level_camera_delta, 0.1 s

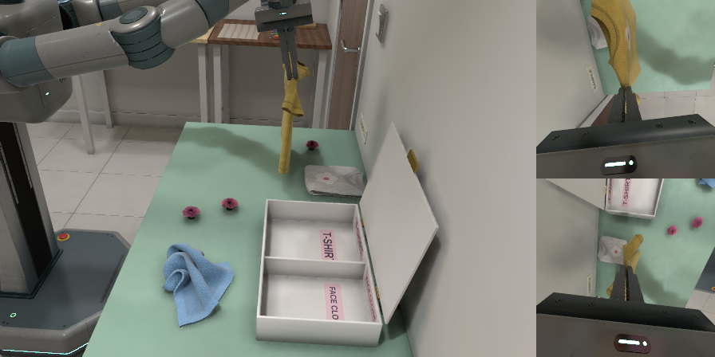R 75 394 1106, 20 98 -1, -98 20 3, 4. L 83 394 1338, 21 98 -1, -98 21 4, 4. Base. Camera 723, 2 54 84, 100 -4 0

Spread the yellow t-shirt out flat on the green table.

R500500500500500500501 L500500500500500500502 B500500500
